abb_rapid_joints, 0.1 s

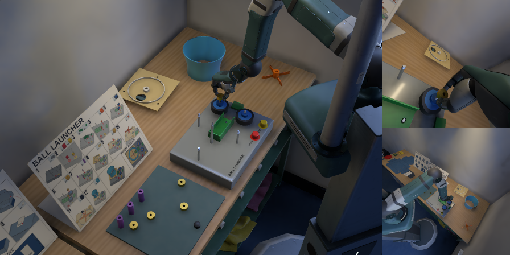R joints -23 65 110 -32 -1, 524 209 979, 0 0 -100, 92 39 0, 11, tips 16 30 124, 16 67 125, 7 44 63. Torso joints 941. Base. Camera -683 785 2249, 63 -24 -74, -35 -94 0
MoveAbsJ [-22.5,64.6,109.9,-31.7,-0.6], vmax, fine, tool0;
g_MoveTo 10.9;
Set_thumb [15.7,29.8,123.9];
Set_index [15.9,66.9,125.3];
Set_middle [6.6,44.4,63.4];
Set_torso [940.9];
Set_base [0.0,0.0,0.0];

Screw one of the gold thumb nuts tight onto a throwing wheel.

MoveAbsJ [-22.7,64.8,110.0,-32.3,-1.5], vmax, fine, tool0;
g_MoveTo 0.0;
Set_thumb [16.2,41.0,120.9];
Set_index [17.3,54.6,122.2];
Set_middle [6.6,44.4,63.3];
